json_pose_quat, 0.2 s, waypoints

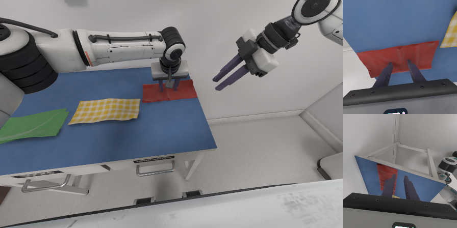R 491 -232 872, 25 39 -89, -96 0 -27, 30. L 591 -49 785, 42 0 -91, -1 100 0, 54. Base. Head -7 52. Camera 145 -9 1149, 62 -7 -78, -12 -99 0
{"right": {"position": [0.491, -0.232, 0.872], "rotation": [0.233, -0.707, 0.666, 0.042], "gripper": 0.030}, "left": {"position": [0.591, -0.049, 0.785], "rotation": [0.215, -0.006, 0.977, 0.000], "gripper": 0.054}, "base": [0.000, 0.000, 0.000], "head": [-0.121, 0.900]}

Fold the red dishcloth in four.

{"right": {"position": [0.490, -0.232, 0.872], "rotation": [0.233, -0.707, 0.667, 0.041]}, "left": {"position": [0.587, -0.042, 0.797], "gripper": 0.051}, "head": [-0.119, 0.901]}
